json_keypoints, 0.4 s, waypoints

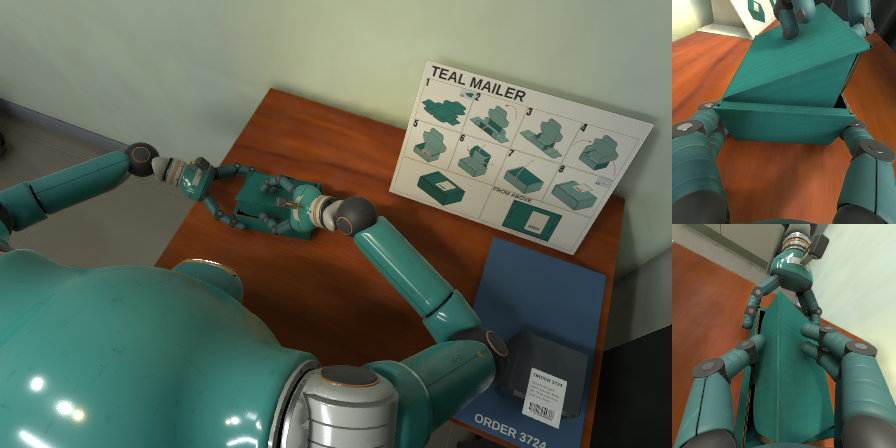R 412 54 845, 14 86 -49, 87 13 48, 38, tips 0 -29 146, 12 26 146, -12 27 147. L 434 123 783, 14 -90 -41, -99 -15 0, 111, tips 0 65 146, 12 -62 147, -12 -63 147. Base. Camera 22 -250 1644, 43 17 -89, 34 -94 -1
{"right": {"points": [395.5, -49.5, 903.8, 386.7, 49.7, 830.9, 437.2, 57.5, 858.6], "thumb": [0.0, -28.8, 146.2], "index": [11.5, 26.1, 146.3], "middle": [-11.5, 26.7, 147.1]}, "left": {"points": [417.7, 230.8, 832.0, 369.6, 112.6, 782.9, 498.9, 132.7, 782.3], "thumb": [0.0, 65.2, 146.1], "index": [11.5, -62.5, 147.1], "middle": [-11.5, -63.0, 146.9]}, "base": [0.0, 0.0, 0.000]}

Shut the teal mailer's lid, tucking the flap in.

{"right": {"points": [388.5, -48.8, 897.8, 388.7, 49.7, 826.0, 425.5, 55.3, 846.5], "thumb": [0.0, -25.7, 145.5], "index": [11.5, 26.1, 146.2], "middle": [-11.5, 21.0, 145.8]}, "left": {"points": [417.3, 231.1, 828.9, 376.2, 114.2, 779.9, 490.6, 131.9, 778.3], "thumb": [0.0, 52.3, 148.8], "index": [11.5, -49.5, 149.1], "middle": [-11.5, -50.4, 148.9]}}
